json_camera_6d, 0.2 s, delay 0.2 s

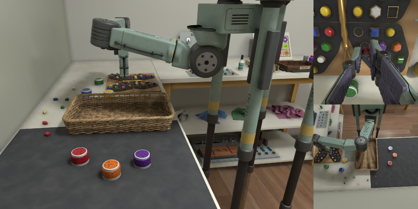R -173 -168 1286, -1 92 40, 13 39 -91, 13. Base. Camera 437, 0 -92 -40
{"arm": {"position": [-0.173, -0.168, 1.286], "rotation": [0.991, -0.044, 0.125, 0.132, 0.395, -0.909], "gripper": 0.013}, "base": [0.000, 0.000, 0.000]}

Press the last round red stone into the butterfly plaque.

{"arm": {"position": [-0.150, -0.155, 1.311], "rotation": [0.991, -0.047, 0.124, 0.132, 0.397, -0.908], "gripper": 0.000}, "base": [0.000, 0.000, 0.000]}
